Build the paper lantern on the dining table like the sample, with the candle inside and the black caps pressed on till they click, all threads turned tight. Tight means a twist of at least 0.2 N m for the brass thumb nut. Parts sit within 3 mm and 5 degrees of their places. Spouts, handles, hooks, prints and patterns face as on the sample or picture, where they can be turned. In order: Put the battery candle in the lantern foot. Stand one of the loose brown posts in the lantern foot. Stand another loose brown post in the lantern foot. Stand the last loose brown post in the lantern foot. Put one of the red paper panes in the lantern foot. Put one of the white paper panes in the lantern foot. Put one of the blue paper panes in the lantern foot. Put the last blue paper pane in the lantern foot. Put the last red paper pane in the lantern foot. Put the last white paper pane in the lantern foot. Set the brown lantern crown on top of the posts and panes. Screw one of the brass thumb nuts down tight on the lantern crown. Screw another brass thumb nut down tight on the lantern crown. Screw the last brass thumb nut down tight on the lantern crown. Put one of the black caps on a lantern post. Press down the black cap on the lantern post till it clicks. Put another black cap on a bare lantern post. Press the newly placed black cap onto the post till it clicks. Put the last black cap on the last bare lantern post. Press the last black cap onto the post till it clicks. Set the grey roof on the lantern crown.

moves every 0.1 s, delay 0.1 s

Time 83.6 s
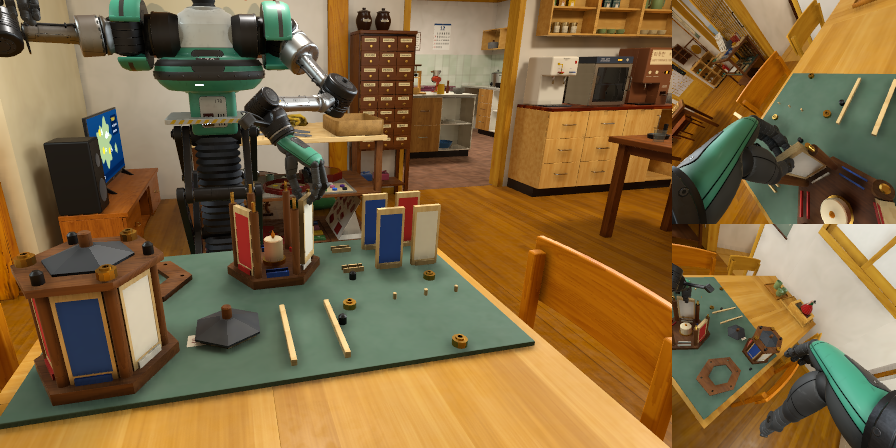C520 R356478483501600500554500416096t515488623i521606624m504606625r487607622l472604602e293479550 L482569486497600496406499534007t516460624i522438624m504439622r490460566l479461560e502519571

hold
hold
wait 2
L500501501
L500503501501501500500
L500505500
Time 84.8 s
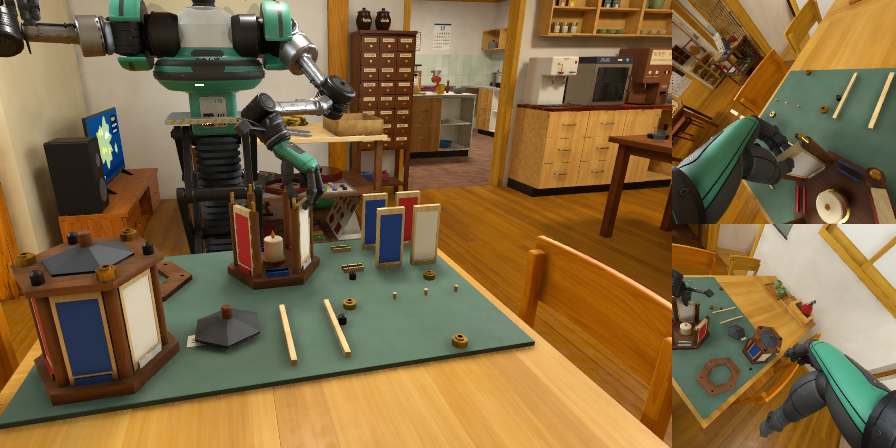C520 R356478483501600500554500416096t515488623i521606624m504606625r487607622l472604602e293479550 L480572487497600497406499534007t516460624i522438624m504439622r490460566l479461560e501521571

L500503500
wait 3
Lt500493498i500503499m500503499
Lt500501500i500501500m500501500
L500500500i500499500m500499500
Lt500501500i500498500m500498500
Lt500501500i500497500m500497500
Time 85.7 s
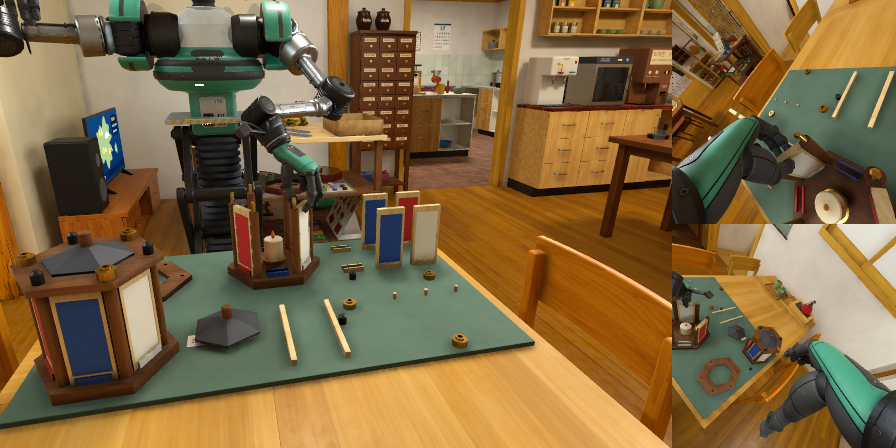C520 R356478483501600500554500416096t515488623i521606624m504606625r487607622l472604602e293479550 L480573487497600497406499534010t516462624i522436624m504437622r490460566l479461560e500521572

L500499500t500502500i500497500m500497500
L500493500t500511500i500492501m501492502
L501486500500501500500t499512500i501493501
L502480500500502500500t499510500i502496501m502495502e508491499
L506478501500505500500t499505500i502500500m502499501
L517479503500510499500i501502500m501501501
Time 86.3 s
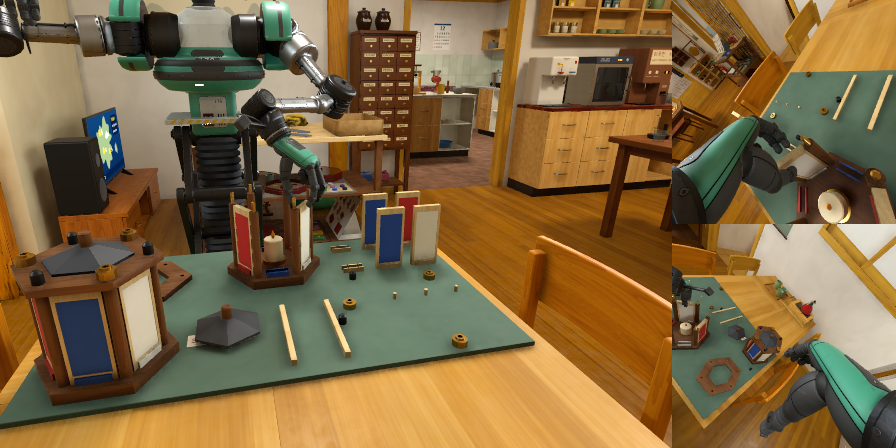C520 R356478483501600500554500416096t515488623i521606624m504606625r487607622l472604602e293479550 L480568487497600497407499536030t515474624i523428625m505429624r490460566l479461560e502519571

L528481505500513499500t500501500
L534486506500516500500t500501500m500501500
L536492506500517500500
L536495505500518499500
L534496505500518499500
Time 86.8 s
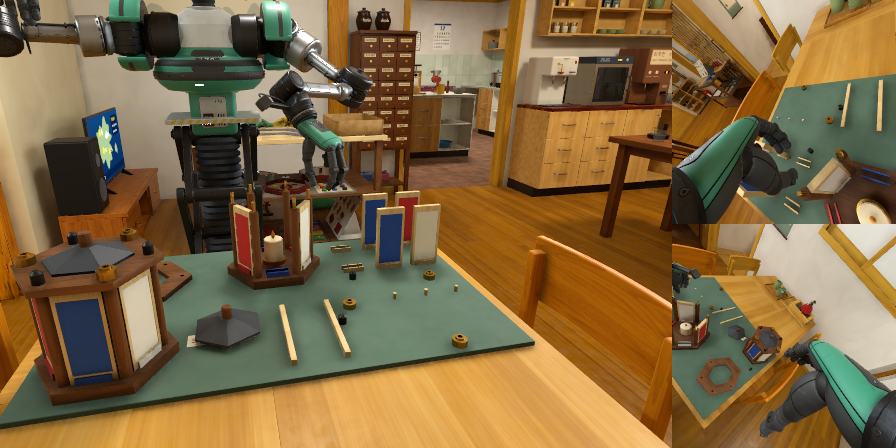C520 R356478483501600500554500416096t515488623i521606624m504606625r487607622l472604602e293479550 L494560489498600497418500557031t515476624i524430625m506430625r490460566l479461560e515513581

L533496505500518500500e521483525
L533496506500517500500e519482524
L533496506500517499500
L533499506500518499500
L534501505500518500500
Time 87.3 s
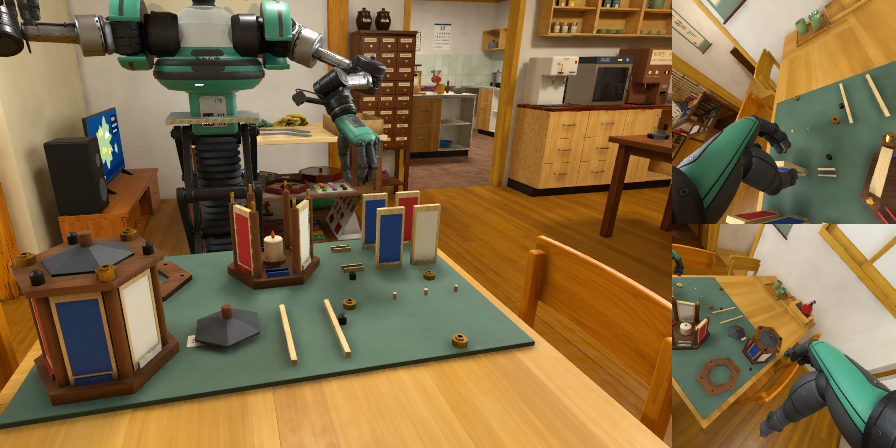C520 R356478483501600500554500416096t515488623i521606624m504606625r487607622l472604602e293479550 L512559492499600498441500581031t515476624i524430625m506430625r490460566l479461560e526505594

L534505506501517500500
L531511506501516499500
L527516505500515499500
L519520503500513500500
L512522502500510500500
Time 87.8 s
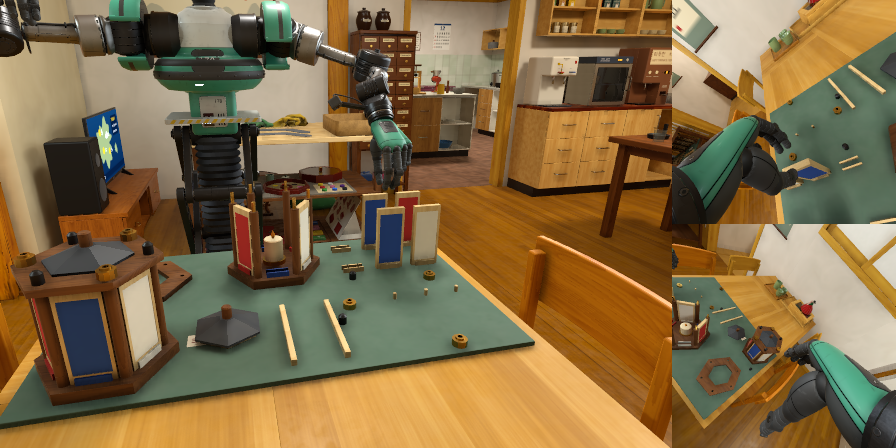C520 R356478483501600500554500416096t515488623i521606624m504606625r487607622l472604602e293479550 L529563495499600500468500595031t515476624i524430625m506430625r490460566l479461560e529501602

L505520501500507500500
L501514500
L500507500
hold
hold
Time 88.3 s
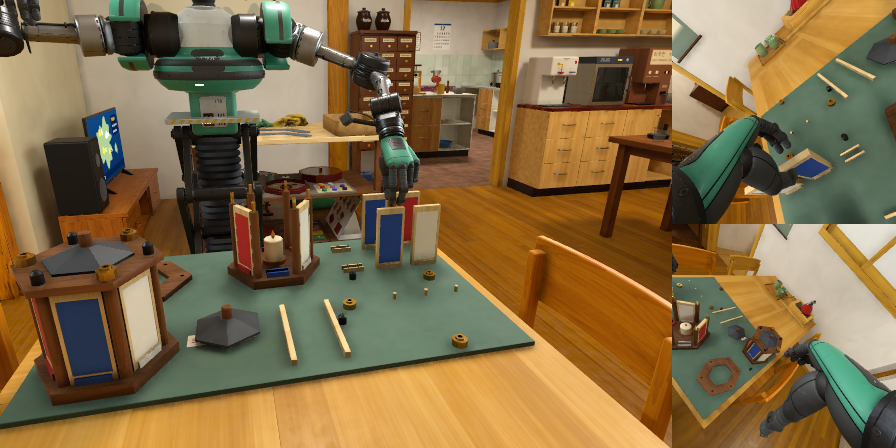C520 R356478483501600500554500416096t515488623i521606624m504606625r487607622l472604602e293479550 L532571495499600500478500598031t515476624i524430625m506430625r490460566l479461560e528503602

hold
L499504500
L499508500
L499512500500501500500
L500513501
L500512501
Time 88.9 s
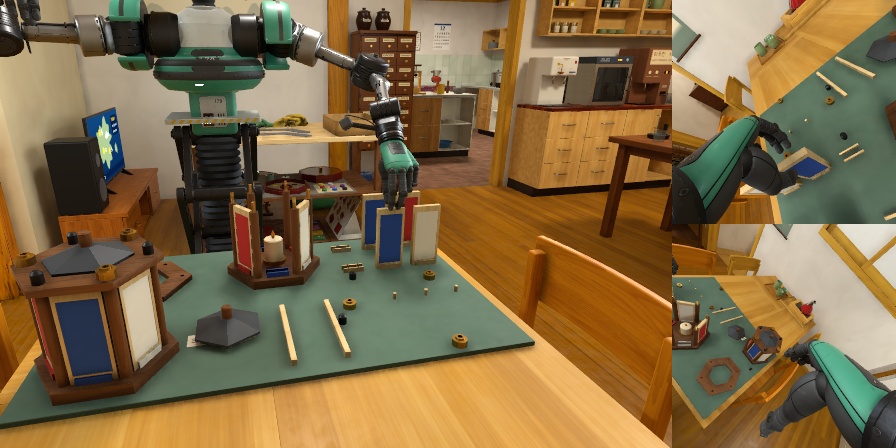C520 R356478483501600500554500416096t515488623i521606624m504606625r487607622l472604602e293479550 L532574495499600500479500598031t515476624i524430625m506430625r490460566l479461560e528505601

L500509500
L499506500
L499502500
hold
hold
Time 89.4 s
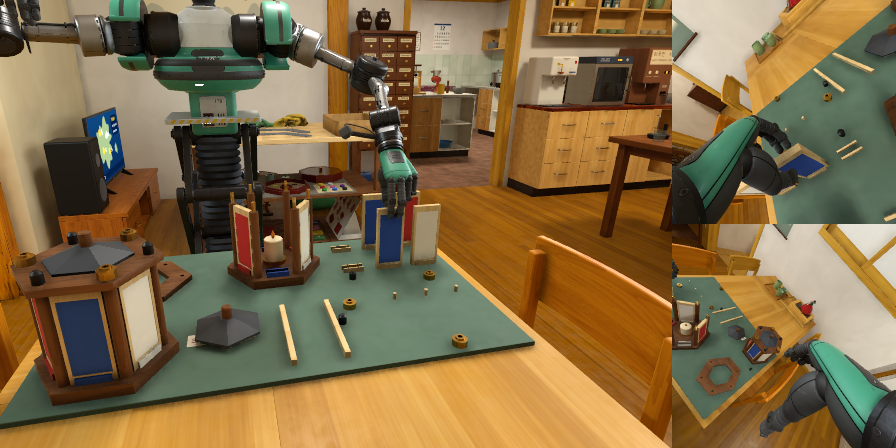C520 R356478483501600500554500416096t515488623i521606624m504606625r487607622l472604602e293479550 L531579495499600500479500598031t515476624i524430625m506430625r490460566l479461560e527506600

hold
Lt501493500i498503500m498504501
Lt500491500i498506499m498507498
Lt500490500i499507499m498507498
Lt501490499i500507498m500507497
Lt502489498i500506498m500507497
Lt502488497i499506498m500507497
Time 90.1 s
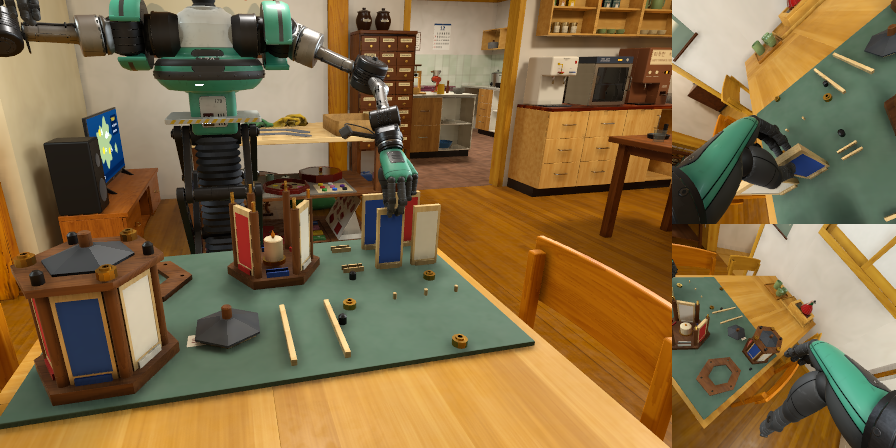C520 R356478483501600500554500416096t515488623i521606624m504606625r487607622l472604602e293479550 L531579495499600500479500598013t516465624i522438624m504438623r490460566l479461560e527506600

Lt502487497m500507497
Lt501486496m500507497
Lt501485495
Lt500485495
Li500505499
Lm501507496
L500499500
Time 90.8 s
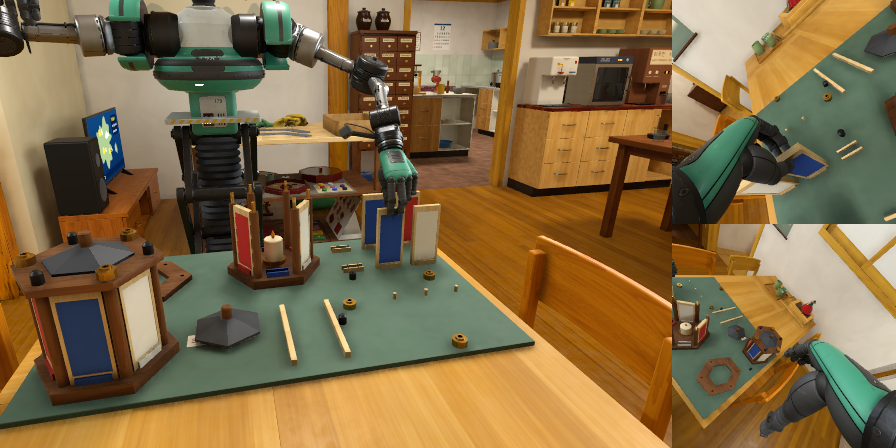C520 R356478483501600500554500416096t515488623i521606624m504606625r487607622l472604602e293479550 L531579495499600500479500598007t516461624i522439624m503439623r490460566l479461560e527506600

L500493500
L500486500
L498479497
L494476493
L485479481e497497484
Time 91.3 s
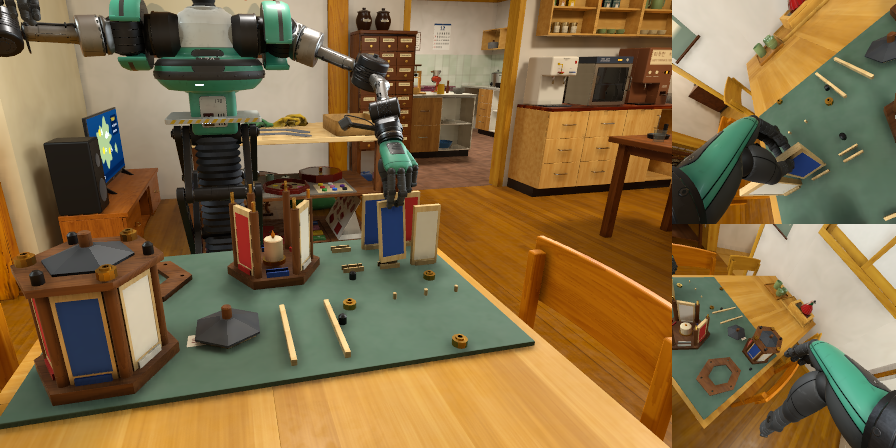C520 R356478483501600500554500416096t515488623i521606624m504606625r487607622l472604602e293479550 L531572494499600500479500598007t516461624i522438624m504440622r490460566l479461560e528505601

L475485468
L468492460501500501500
L465497458
L463499460500499501500
L460499464
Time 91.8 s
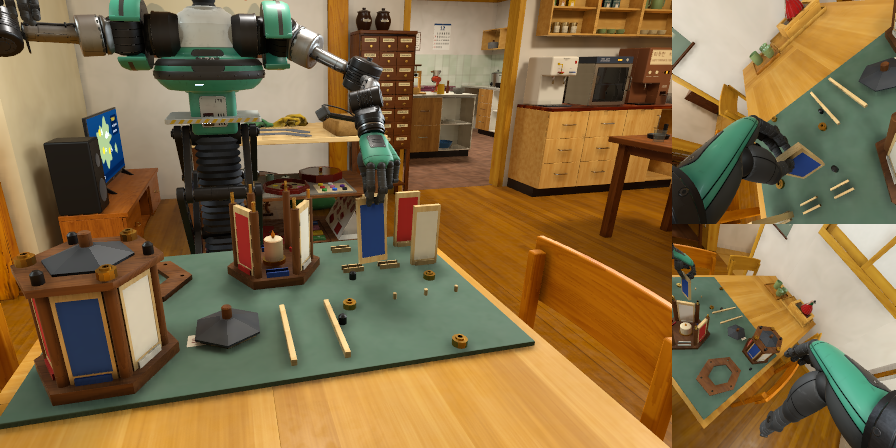C520 R356479483501600500554500416096t515488623i521606624m504606625r487607622l472604602e293479550 L516567476498600501479499598007t516461624i522438624m504440622r490460566l479461560e521507586

L457499470500500500500
L453499475500500500500
L450500481500500501500e478502477
L448500487500500501500e481502481
L449500494e483503486
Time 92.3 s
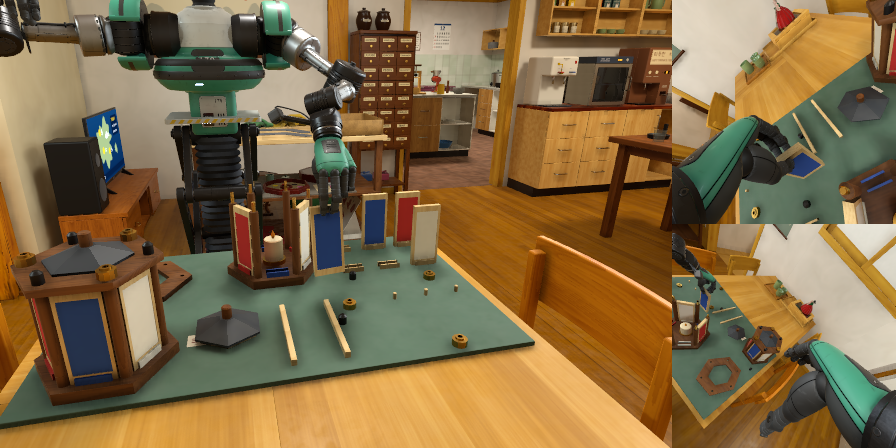C520 R356478483501600500554500416096t515488623i521606624m504606625r487607622l472604602e293479550 L492567463496600501479498598007t516461624i522438624m504440622r490460566l479461560e508510570

L451501500
L460502507
L470504512501500501500
L481503512
L490503511
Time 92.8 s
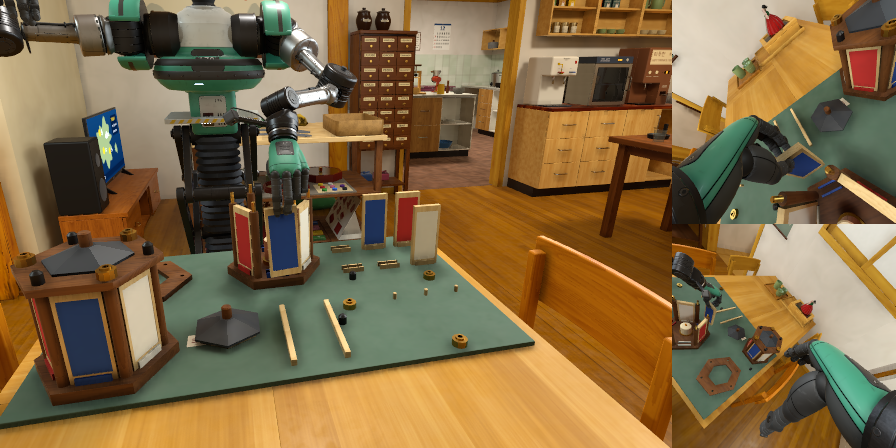C520 R356478483501600500554500416096t515488623i521606624m504606625r487607622l472604602e293479550 L470568465496600502478497598007t516461624i522438624m504440622r490460566l479461560e502512566

L497502507
hold
hold
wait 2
L499500505500502502500
L498500509500505503500
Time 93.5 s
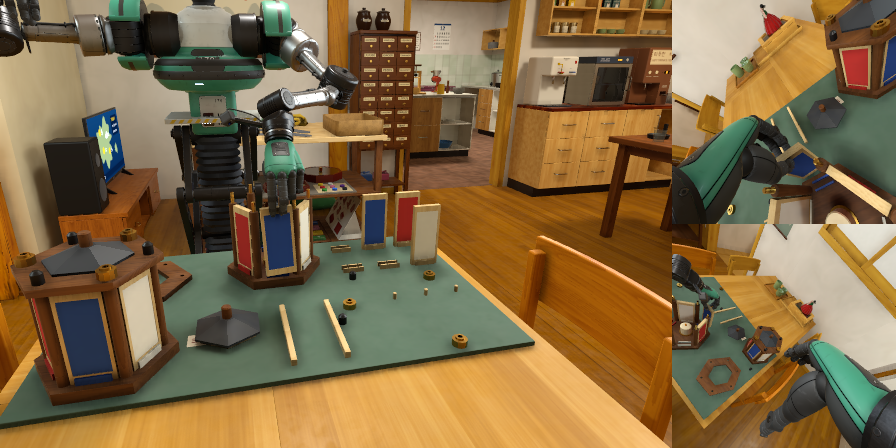C520 R356478483501600500554500416096t515488623i521606624m504606625r487607622l472604602e293479550 L469568467496600502479497598007t516461624i522438624m504440622r490460566l479461560e503514568

L499500512500505503500
L498500513500503502500
L498501513500502501500
L497501511
L499501506
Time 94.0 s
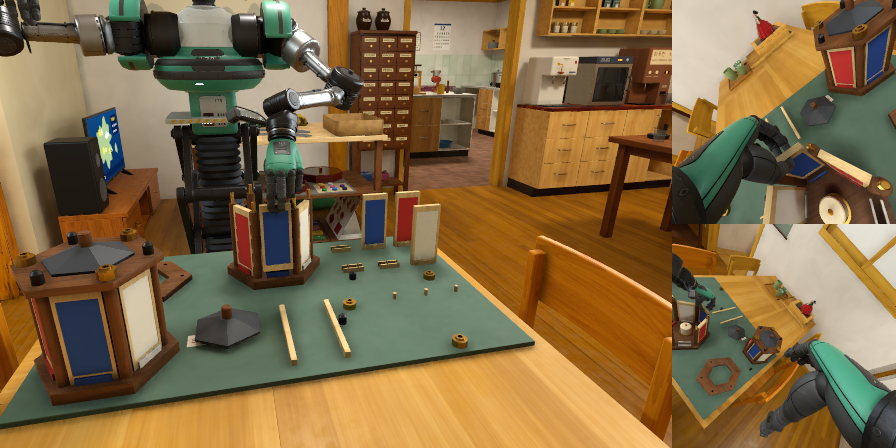C520 R356478483501600500554500416096t515488623i521606624m504606625r487607622l472604602e293479550 L468569473492600502485497599007t516461624i522438624m504440622r490460566l479461560e507515573

hold
hold
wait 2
L499500500
L499502501
L499504501
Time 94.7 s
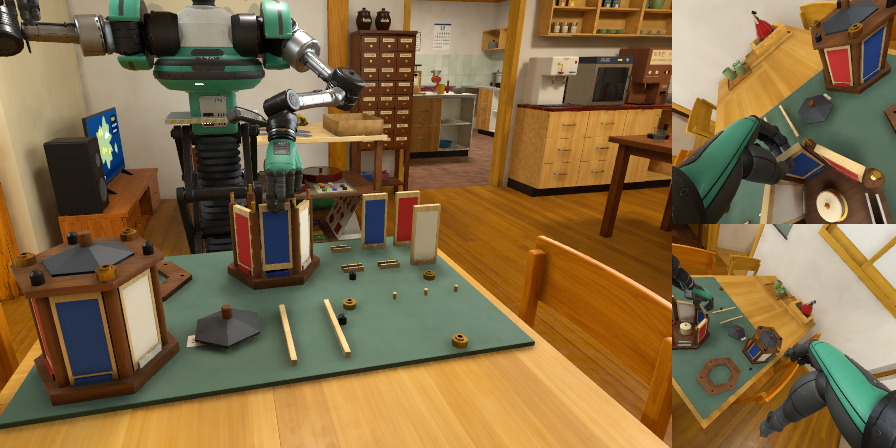C520 R356478483501600500554500416096t515488623i521606624m504606625r487607622l472604602e293479550 L467569475492600502485496599007t516461624i522438624m504440622r490460566l479461560e508515574

L500505500500501500500
L500506500
L500506500
L500505500
L500504500
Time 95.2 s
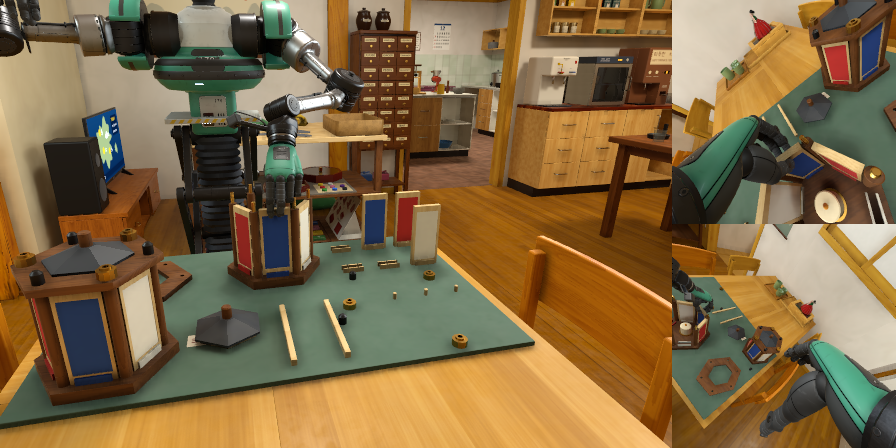C520 R356478483501600500554500416096t515488623i521606624m504606625r487607622l472604602e293479550 L467572475492600503486496599007t516461624i522438624m504440622r490460566l479461560e507516574

L500503500
hold
hold
L500500501
hold
hold
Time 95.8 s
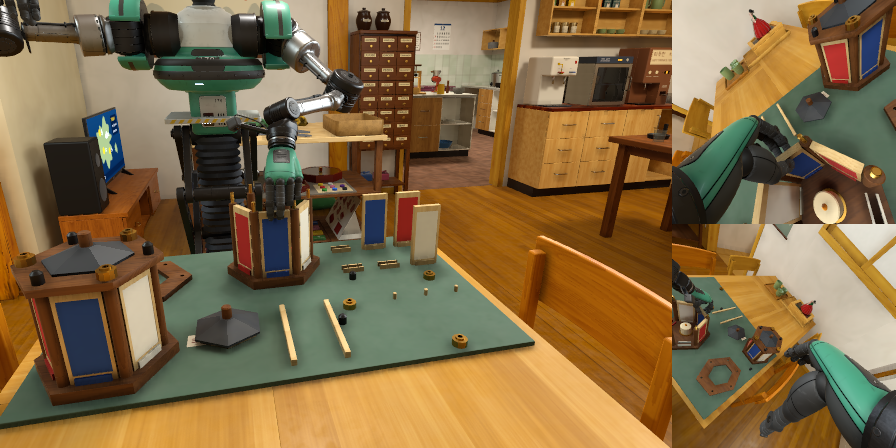C520 R356478483501600500554500416096t515488623i521606624m504606625r487607622l472604602e293479550 L467573475492600502486496599007t516461624i522438624m504440622r490460566l479461560e507516574

hold
Lt500493497i500503499m500504498
Lt500501500i500501500m500501500
L500499500i500499500m500499500
Lt500501500i500498500m500498500
Lt500501500i500497500m500497500
L500499500t500502500i500497500m500497500
L500493500t499511500i500492501m501491502
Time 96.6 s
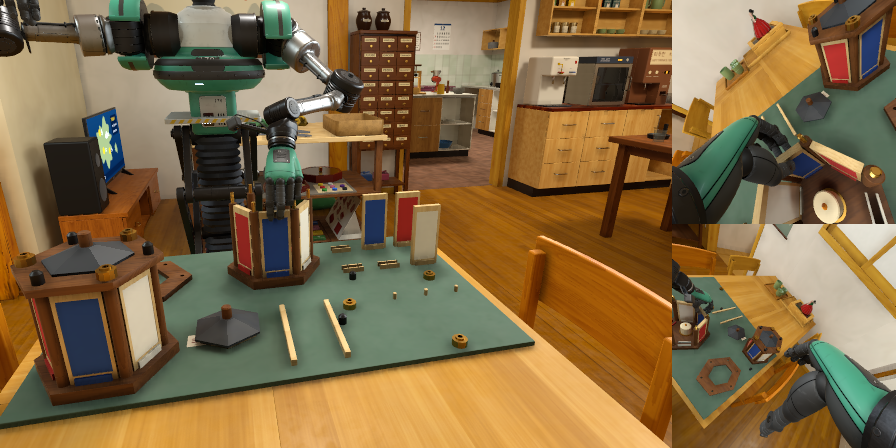C520 R356478483501600500554500416096t515488623i521606624m504606625r487607622l472604602e293479550 L467573475492600503486496599012t516464625i522436624m504437622r490460566l479461560e507516574

L500486500t499512500i501493501m502491503
L501480500e506491499
L502476502i501500500m501499501e509489500
L510471509500499500500m501502501
L520470518
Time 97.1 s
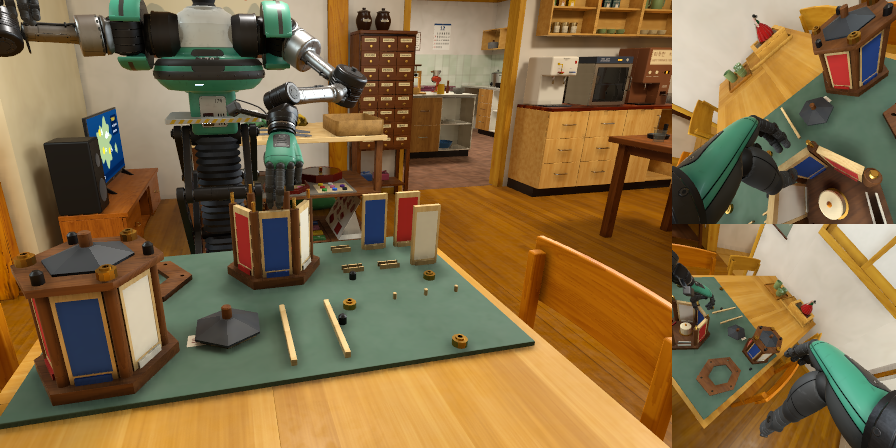C520 R356479483501600500554500416096t515488623i521606624m504606625r487607622l472604602e293479550 L468564476492600502486497599032t515476625i523429625m505429625r490460566l479461560e509513574

L531477526499499499500
L537490532500499498500
L539499534500498499500
L539504534500499499500
L539506534500499498500
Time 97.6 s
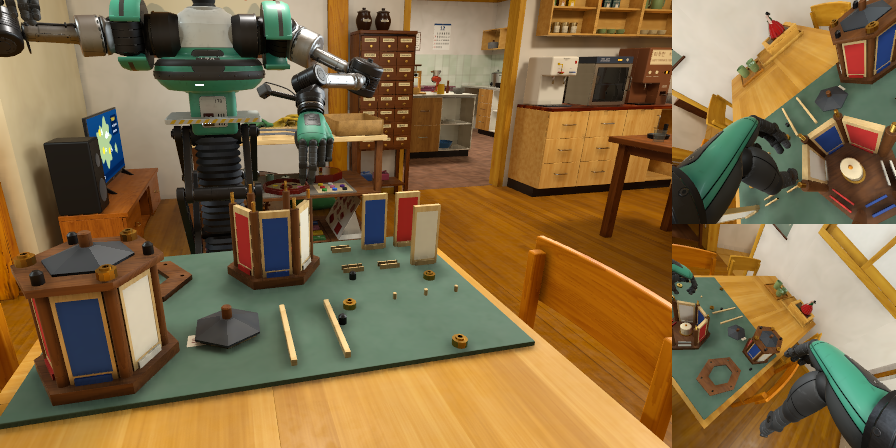C520 R356478483501600500554500416096t515488623i521606624m504606625r487607622l472604602e293479550 L485557491494600501483498599031t515476625i523430625m506430626r490460566l479461560e522508588

L539507534500499498500
L539506534500498499500
L539507534500498499500
L539506534500499499500
L539507534500499498500
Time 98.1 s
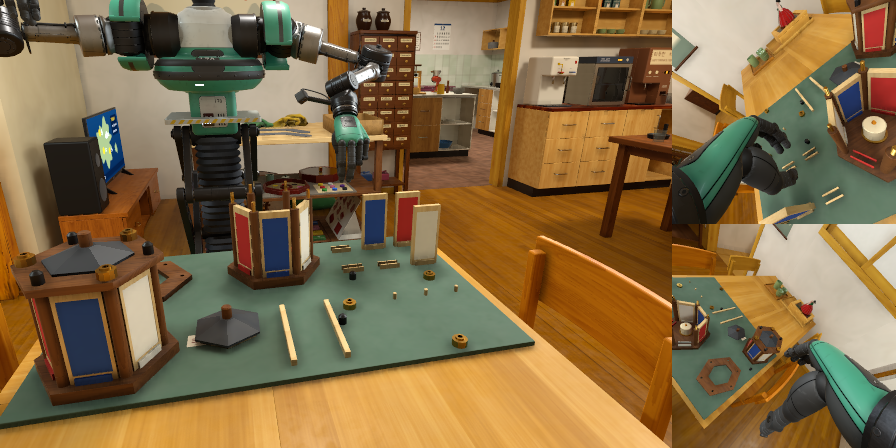C520 R356478483501600500554500416096t515488623i521606624m504606625r487607622l472604602e293479550 L506561509496600500481499598031t515476625i523430625m506430626r490460566l479461560e531498610

L537509532
L533511529500499499500
L527514523
L519517517
L510517509
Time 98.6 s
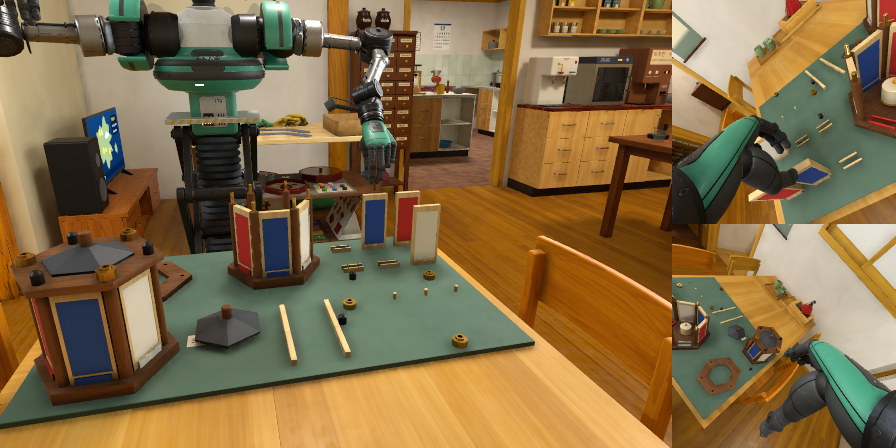C520 R356478483501600500554500416096t515488623i521606624m504606625r487607622l472604602e293479550 L523567523498600500479500598031t515476625i523430625m506430626r490460566l479461560e534485624

L504513503
L501507500
L500503500
L500501500500500499500
hold
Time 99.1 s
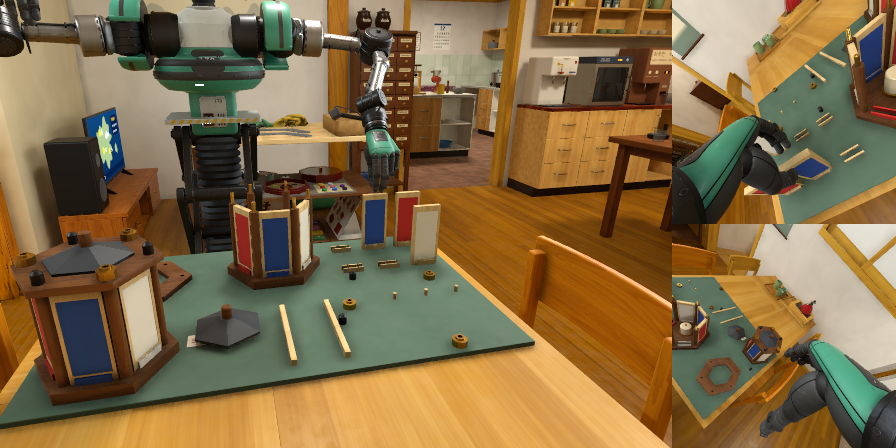C520 R356478483501600500554500416096t515488623i521606624m504606625r487607622l472604602e293479550 L525571525498600500479500598031t515476625i523430625m506430626r490460566l479461560e534486624

hold
L499503500
L499508500500499500500
L499512500
L500513500
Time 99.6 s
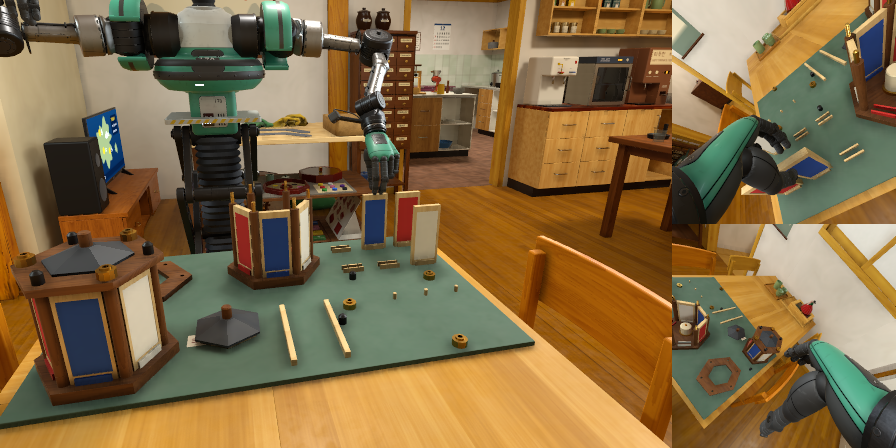C520 R356478483501600500554500416096t515488623i521606624m504606625r487607622l472604602e293479550 L525574525499600500478500598031t515476625i523430625m506430626r490460566l479461560e534487624

L500511500
L499509500
L500505500
L500502500
L500500500
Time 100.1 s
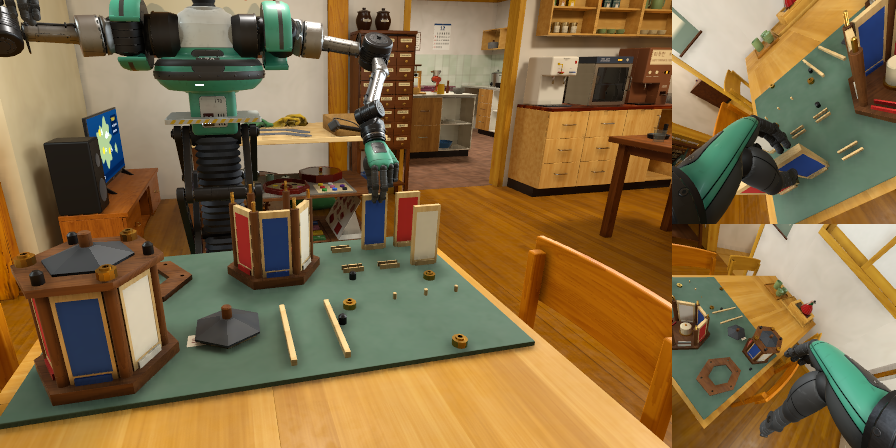C520 R356478483501600500554500416096t515488623i521606624m504606625r487607622l472604602e293479550 L525578525499600500478500598031t515476625i523430625m506430626r490460566l479461560e533490622

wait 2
Lt500493501i499503501m498504501
Lt501490500i499506499m498507498
Lt501489499i499507499m498507498
Lt502486497i499507498m499507497
Lt502487497i499506498m500507497
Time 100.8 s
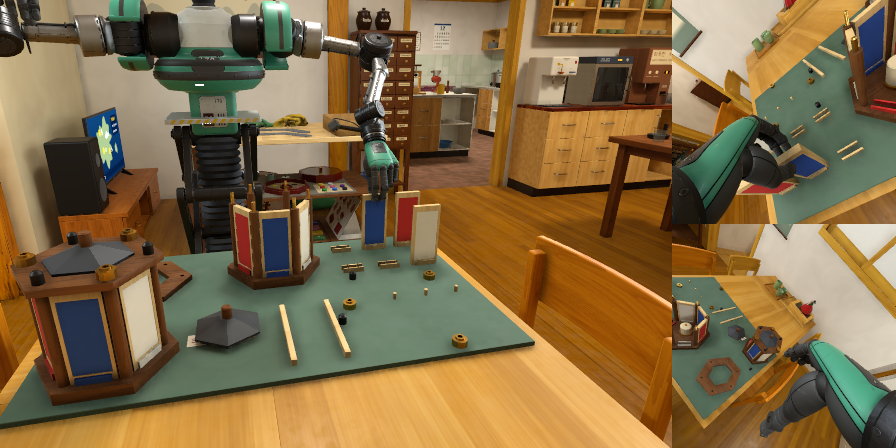C520 R356478483501600500554500416096t515488623i521606624m504606625r487607622l472604602e293479550 L525579525499600500478500598014t516466624i522436624m504437624r490460566l479461560e533490622

Lt502488497i500506498m500507497
Lt501487496i500506498
Lt500486495
Lt500485495
hold
Lm501507497
hold
L500499500
L500493500
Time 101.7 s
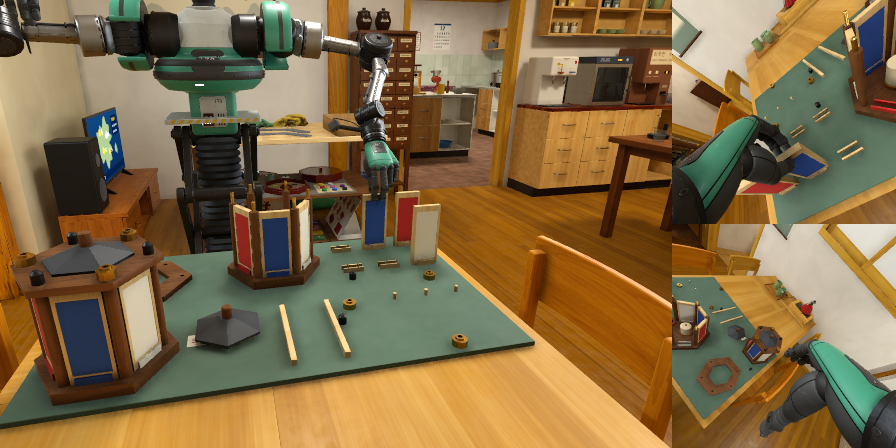C520 R356478483501600500554500416096t515488623i521606624m504606625r487607622l472604602e293479550 L525579525499600500478500598007t516461624i522438624m504439624r490460566l479461560e533490622

L500486500
L498480500
L492477500
L478477500501500501500
L464479500
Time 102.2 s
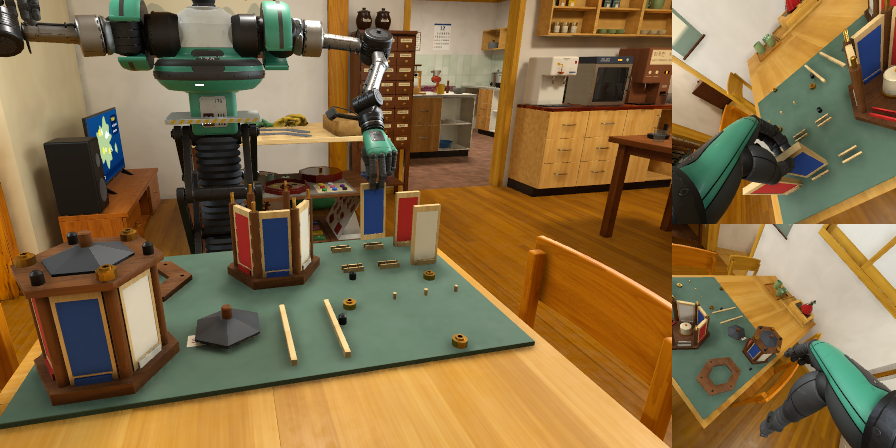C520 R356478483501600500554500416096t515488623i521606624m504606625r487607622l472604602e293479550 L522570525499600500478500598007t517461624i522438624m504439623r490460566l479461560e534486624

L454485500
L449491500
L448493499501500501500
L448494500e498517482
L448494500500500501500
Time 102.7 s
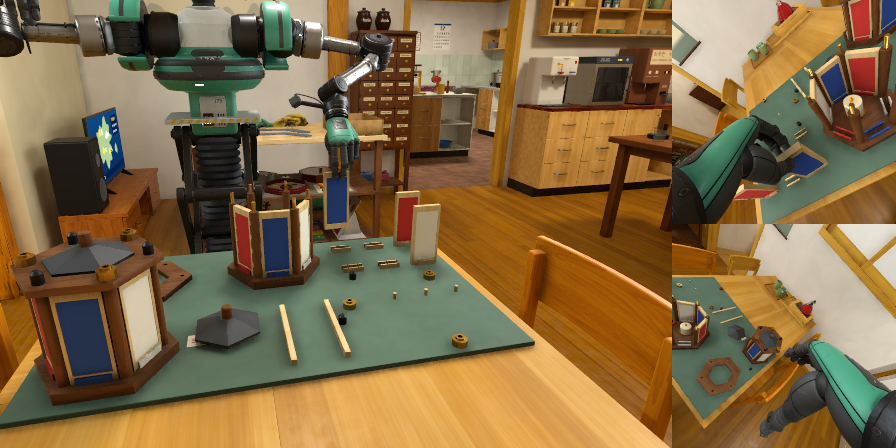C520 R356478483501600500554500416096t515488623i521606624m504606625r487607622l472604602e293479550 L497563525497600501478498598007t517461624i522438624m504439623r490460566l479461560e533489621

L448494499500500502500
L447495500
L448496498501500501500
L451501495
L456506491501501501500
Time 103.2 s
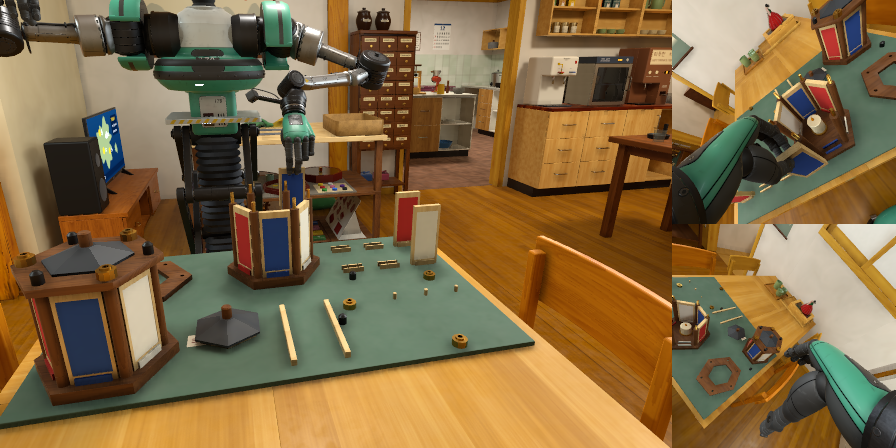C520 R356478483501600500554500416096t515488623i521606624m504606625r487607622l472604602e293479550 L470561525496600502478497598007t517461624i522438624m504439623r490460566l479461560e530503609

L467512488
L480516487
L492515489
L498511492
L501506496
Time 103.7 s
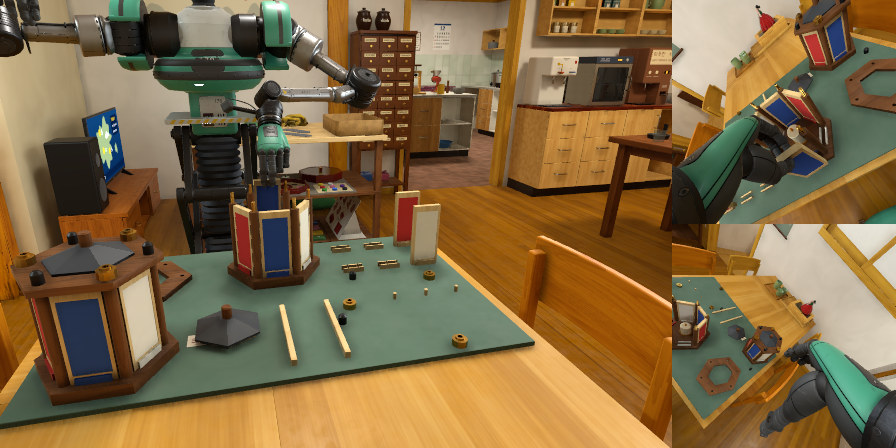C520 R356478483501600500554500416096t515488623i521606624m504606625r487607622l472604602e293479550 L457567519495600503479496598007t517461624i522438624m504439623r490460566l479461560e521515597

hold
hold
hold
hold
L501499495500502499500
L502499491499504499500
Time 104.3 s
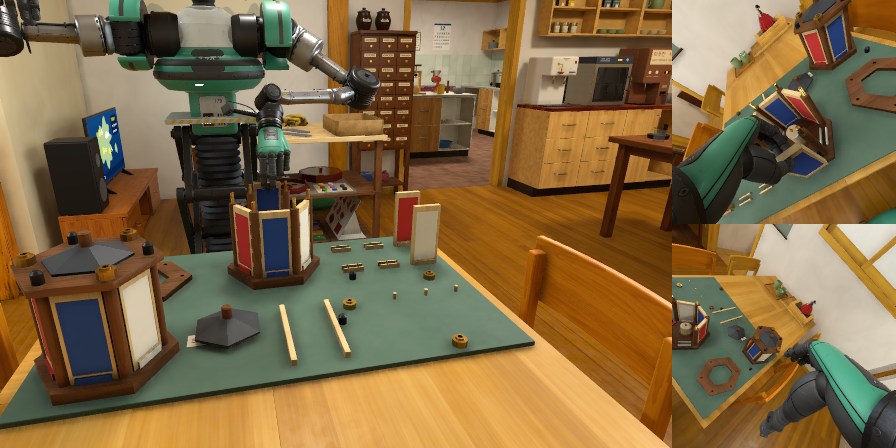C520 R356478483501600500554500416096t515488623i521606624m504606625r487607622l472604602e293479550 L457568518495600502479497598007t517461624i522438624m504439623r490460566l479461560e521516597

L502500489499503499500
L502501489500502499500
L502501489
L502500491e499498494
L501500495
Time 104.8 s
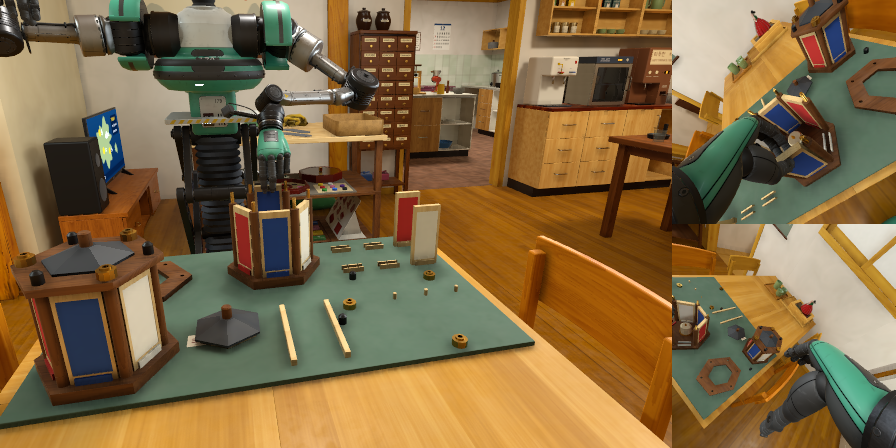C520 R356478483501600500554500416096t515488623i521606624m504606625r487607622l472604602e293479550 L459569512497600502484497599007t517461624i522438624m504439623r490460566l479461560e520516594

hold
L500500500
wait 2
L500501500
L501503501500501500500
L501504501
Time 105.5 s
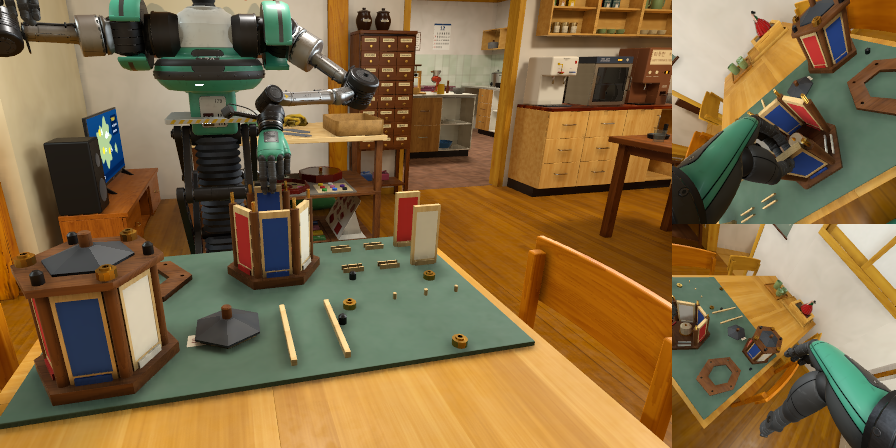C520 R356478483501600500554500416096t515488623i521606624m504606625r487607622l472604602e293479550 L459569511497600502484497599007t517461624i522438624m504439623r490460566l479461560e520516593

L500505501
L499505501
L500505500
L500505500
L500505500
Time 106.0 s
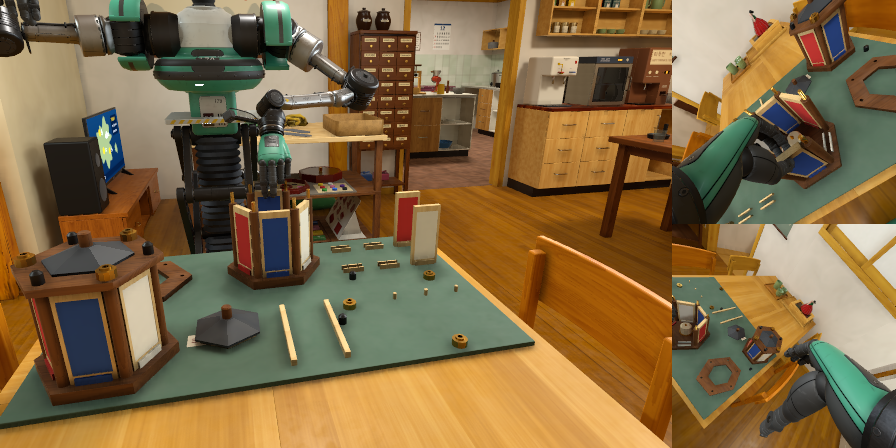C520 R356478483501600500554500416096t515488623i521606624m504606625r487607622l472604602e293479550 L459572511497600502484497599007t517461624i522438624m504439623r490460566l479461560e519516594

L500504500
hold
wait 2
Lt500493498i500503499m500504499
L500499500t500501500i500501500m500501500
Li500499500m500499500
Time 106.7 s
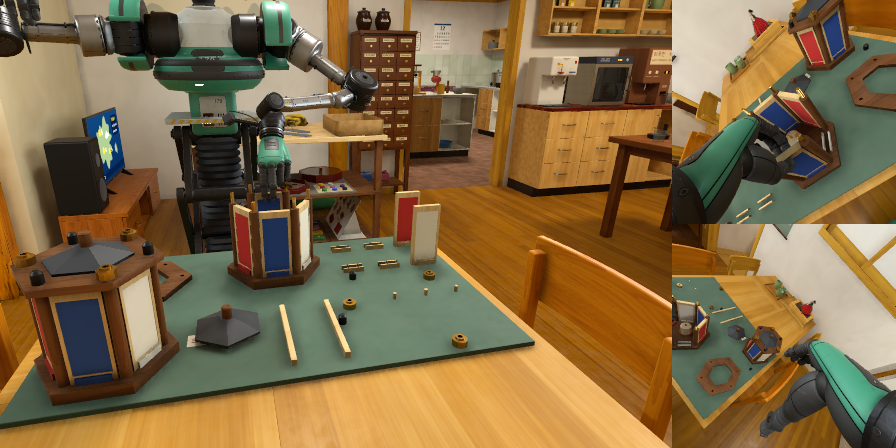C520 R356478483501600500554500416096t515488623i521606624m504606625r487607622l472604602e293479550 L459573511497600502484497599007t517461624i522438624m504439623r490460566l479461560e519517594

Lt500501500i500498500m500498500
Lt500501500i500497500m500497500
L500499500t500502500i500497500m500497500
L500493500t499512500i500492501m501492501
L501486500t499512500i501493501
